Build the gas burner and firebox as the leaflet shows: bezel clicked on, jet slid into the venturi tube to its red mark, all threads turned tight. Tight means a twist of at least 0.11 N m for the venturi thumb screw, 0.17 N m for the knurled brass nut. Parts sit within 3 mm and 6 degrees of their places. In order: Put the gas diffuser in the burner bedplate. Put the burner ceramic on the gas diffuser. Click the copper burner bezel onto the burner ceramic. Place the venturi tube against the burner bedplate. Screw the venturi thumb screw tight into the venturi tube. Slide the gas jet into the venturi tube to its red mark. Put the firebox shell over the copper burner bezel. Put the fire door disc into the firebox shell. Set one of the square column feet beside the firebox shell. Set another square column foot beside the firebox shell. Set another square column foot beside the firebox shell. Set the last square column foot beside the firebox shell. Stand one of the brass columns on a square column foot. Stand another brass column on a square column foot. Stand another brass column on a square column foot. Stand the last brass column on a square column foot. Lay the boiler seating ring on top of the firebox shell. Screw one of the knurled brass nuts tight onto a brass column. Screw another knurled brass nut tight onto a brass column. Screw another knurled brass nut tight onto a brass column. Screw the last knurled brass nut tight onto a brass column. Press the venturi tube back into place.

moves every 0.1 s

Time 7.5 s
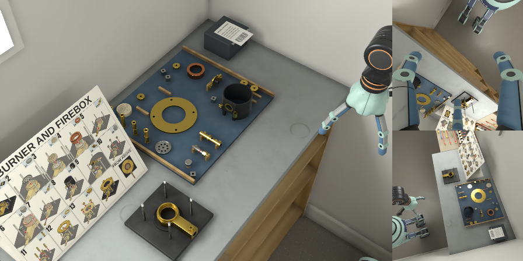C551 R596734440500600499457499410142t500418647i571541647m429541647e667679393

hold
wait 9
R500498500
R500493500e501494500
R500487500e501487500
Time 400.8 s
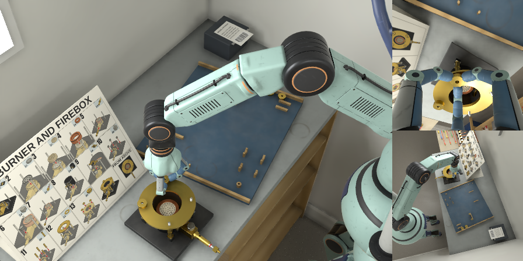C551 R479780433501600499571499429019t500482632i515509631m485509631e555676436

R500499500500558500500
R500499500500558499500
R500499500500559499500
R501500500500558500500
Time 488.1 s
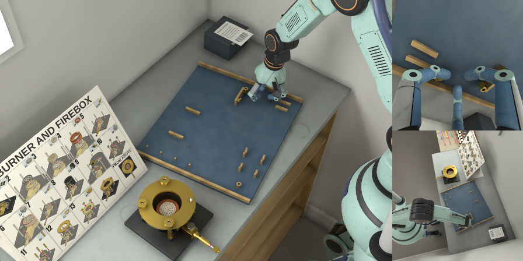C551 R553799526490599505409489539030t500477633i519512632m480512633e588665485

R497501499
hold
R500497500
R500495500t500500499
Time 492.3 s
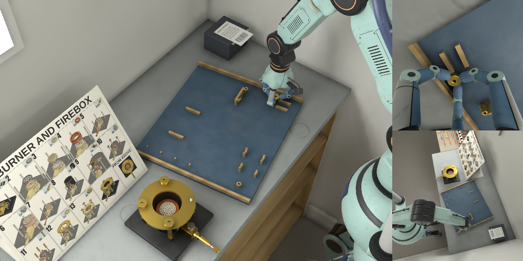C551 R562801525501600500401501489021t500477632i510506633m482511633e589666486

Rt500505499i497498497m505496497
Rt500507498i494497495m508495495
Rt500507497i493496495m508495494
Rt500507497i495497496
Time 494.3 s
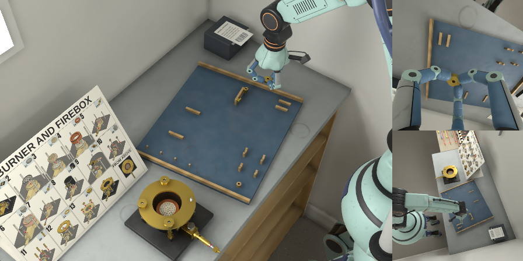C551 R551766507500600500436500423018t500478632i509505631m484510633e599648463

R470489451499458500500i497497498
R468494450499456500500
R468497450499456500500
R468499449499455500500
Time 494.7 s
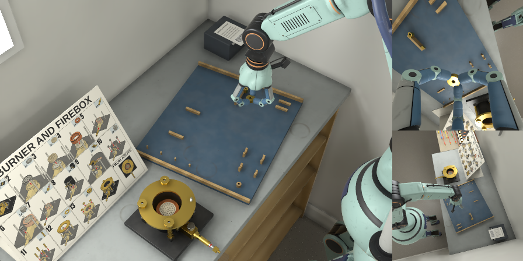C551 R538763485501600500498500400018t500478632i509505631m484510633e597646454

R468501449499455501500
R468501448499455501500
R468501449499456501500i498498498
R468501450499457501500
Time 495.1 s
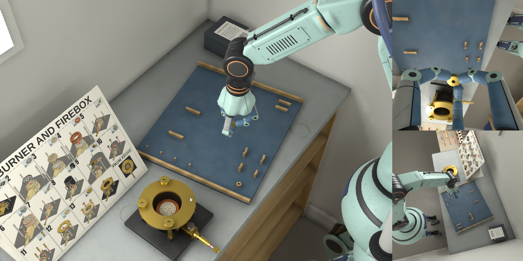C551 R524763463500600500562500421018t500478632i509505631m484510633e591647448

R468501449500459500500
R467502448500460500500
R468503449499462501500
R469504450499466501500i499498499m506490494
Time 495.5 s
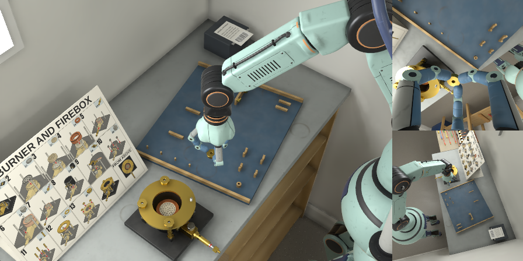C551 R511763443500600500593500464018t500478632i509505631m484510633e582651441

R471506454499475501500
R474508459499485501500
R479511467499493500500
R485512476
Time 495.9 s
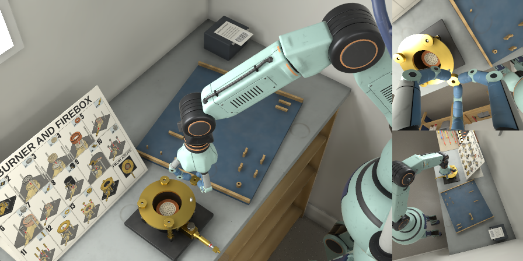C551 R500766425500600500599499490018t500478632i509505631m484510633e573657434

R490512485499500501500t500507495i500499500m505491495
R495510493t500506496i501500501m504493496
R498506498
Rt500507496
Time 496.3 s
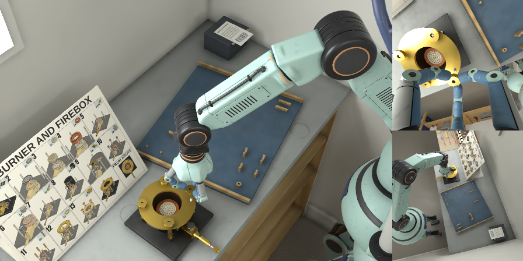C551 R497770421500600499600500490019t500478632i510505632m484510633e569660432

hold
hold
hold
hold
hold
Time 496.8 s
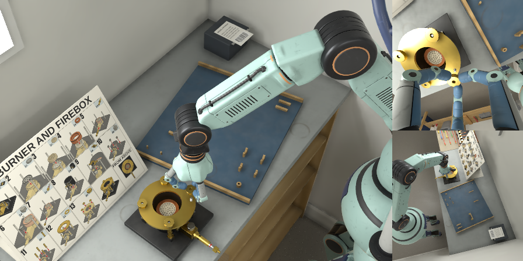C551 R497770421500600499599500490019t500479632i510505632m484510633e569660432

R500501499499500500500
R501502499496500499500
R501504499495500499500
R500504499496499500500
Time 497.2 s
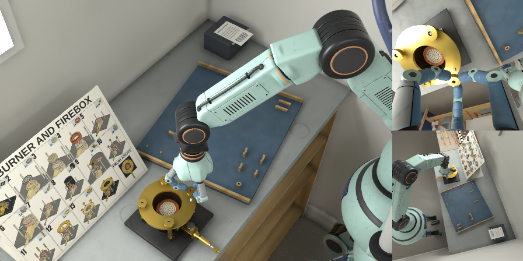C551 R498771421500600494599499490019t500479632i510505632m484510633e569661433

R500504500
R500505500499500500500
R500506500
R500506500
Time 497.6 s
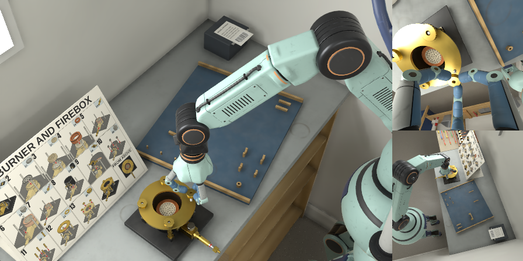C551 R498774420500600492600499491019t500479632i510505632m484510633e568661433

R500505500
R500505500
R500506500
R500506500
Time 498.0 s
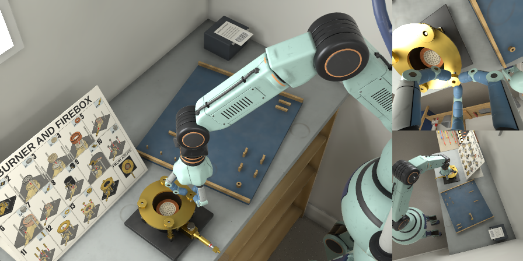C551 R498777420500600492600499491019t500479632i510505632m484510633e566662433

R500505500
R500505500
R500505500
R500505500
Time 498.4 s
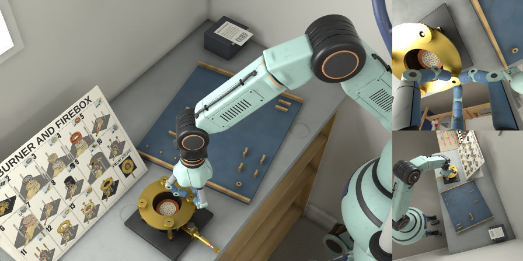C551 R497779420500600492600499491019t500479631i510505632m484510633e565663433

R500503500
R500500500i498499499m505491495
Ri497499498m506491495
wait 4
Rt500505497i499499499m505494496
R501500500t500502499i499500500m502498499
Rt500499500i501501500m499500500
Rt500497500i503502500m497502500
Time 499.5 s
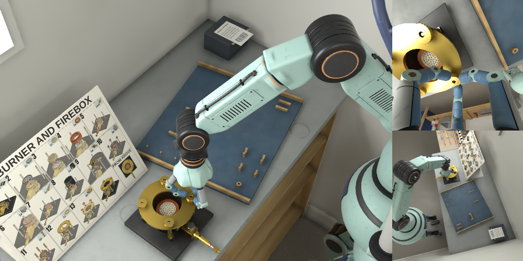C551 R498779420500600492600499491020t500478631i510506632m483511633e565663433

Rt500495500i505503500m495503500
Rt500494501i510506500m495502500
Rt500497501i509505500m498500500
Rt500502501
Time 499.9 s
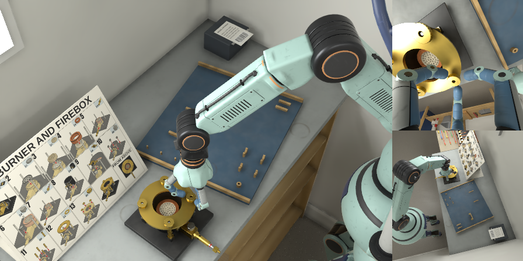C551 R498779420500600492600499491033t500472632i518511632m479513633e565663433

hold
hold
R499500500
R497501497504500500500
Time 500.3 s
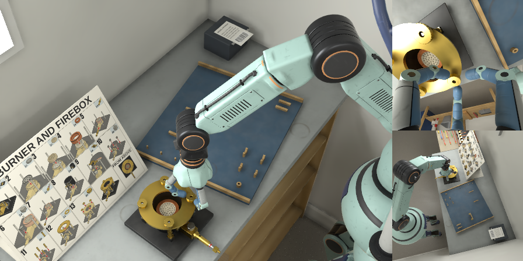C551 R497779420500600493600499491033t500476633i521512632m479512633e565664433

R496502495507500500500
R497501496505500500500
hold
hold
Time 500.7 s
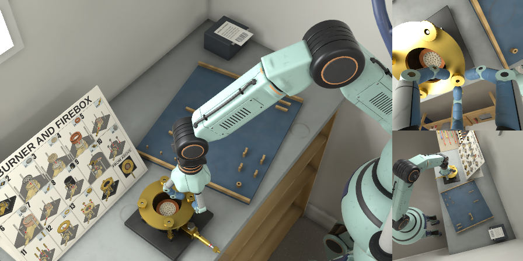C551 R496779419500600499600499491033t500476633i521512632m479512633e564665430

hold
Rt500506500i496497500m504497500
hold
Rt500505500i496498500m504497500
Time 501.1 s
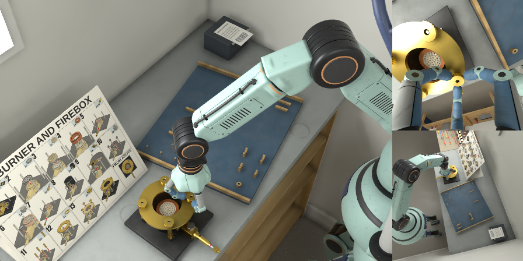C551 R496779419500600499600499491024t500481633i518510632m482510633e564664430

Rt500503500i496498500m505498500
Rt500499499i499500499m502500499
Rt500501498i497498498m504498497
Rt500503498i496497497m505497496
R500500500t500503498i495497497m506497496
Rt500504498i495497497m507497496
hold
Rm506497497
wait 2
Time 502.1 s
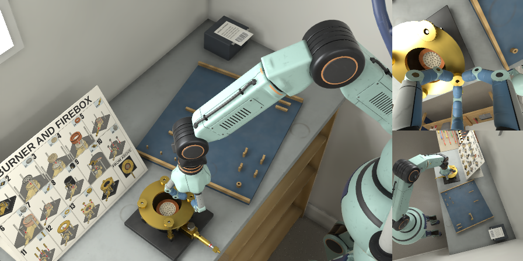C551 R496779419500600499600499491020t500482631i515509631m484509632e564665430

R500500500500524499500
R500500500500547499500
R500500500500555500500
R501500500500558500500t500504498i493497496m507496496
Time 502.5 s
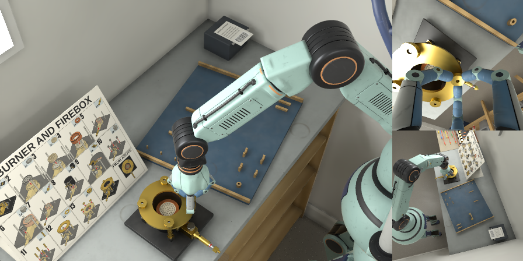C551 R496779419501600499578499438020t500482631i516508631m485509632e564665430

R501500500500558500500t500505498i492497496m508495496
R500500500500557499500t500505497m508495495
R501500500500557499500
R501500500500559500500i492497495
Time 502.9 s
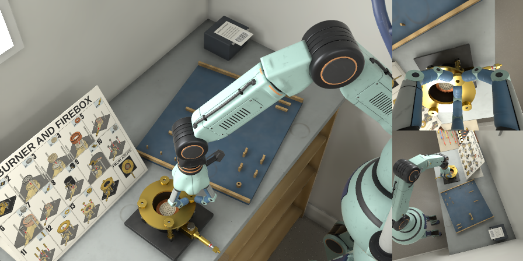C551 R496779419501600499502499400019t500482631i515508631m485509632e564665430

R501500500500558500500
R501500500500557499500
R501500500500558499500
R501500500500558500500
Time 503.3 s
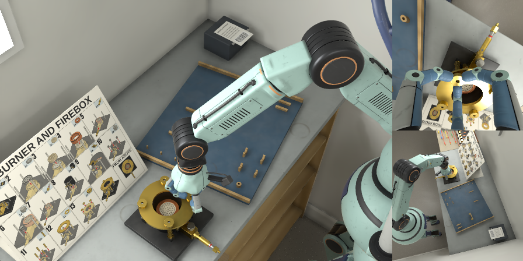C551 R496780419501600499424500436019t500482631i515509631m485509632e564665430

R501500500500559500500
R500500500500559500500
R500500500500558500500
R500500500500558500500
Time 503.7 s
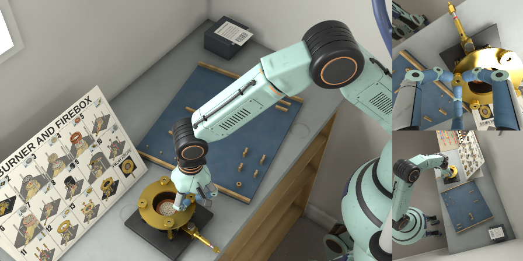C551 R496780419501600500402501520019t500482631i515509631m485509632e564665430

R500500500500558500500
R500500500500558500500
R500500500500558500500
R500500500500559500500
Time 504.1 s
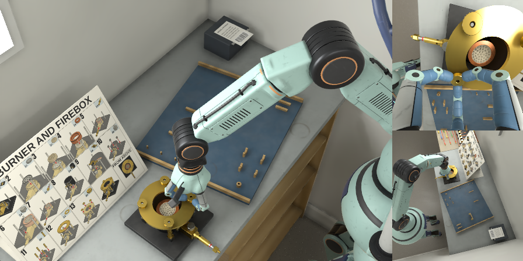C551 R496780419501600499454501589019t500482631i515508631m485509632e564665430

R500500500500558500500
R500500500500558500500
R500500500500559500500
R500500500500559500500
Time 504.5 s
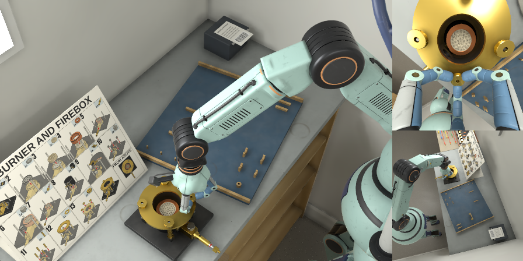C551 R496780419501600499540500591019t500482631i515508631m485509632e564665430

R500500500500558500500
R500500500500554500500
R500500500500533500500
R500500500500512500500
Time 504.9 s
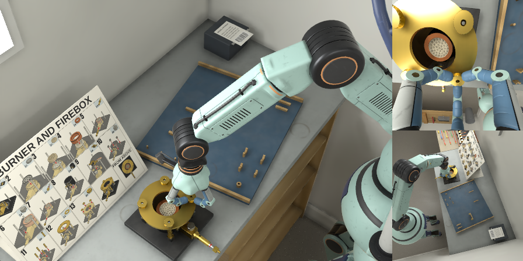C551 R496780419500600499591500542019t500482631i515508631m485509632e564665430

Rt500504498i493498496m507496496
Rt500503499i494498497m505497497
Rt500502499i495499498m504498498
Rt500501499i498499499m502499499
Rt500499500i501500500m499500500
Rt500497500i502501500m498501500
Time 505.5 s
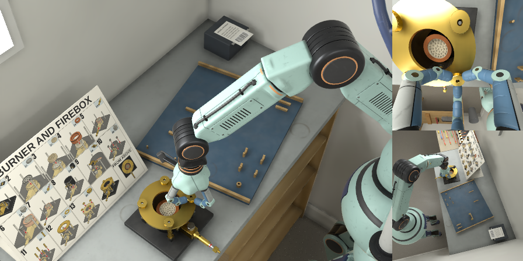C551 R496780419500600499592500540022t500481632i516509632m484509632e564665430

hold
hold
R500500500500496500500
R500500500500475500500i501501500m499501500
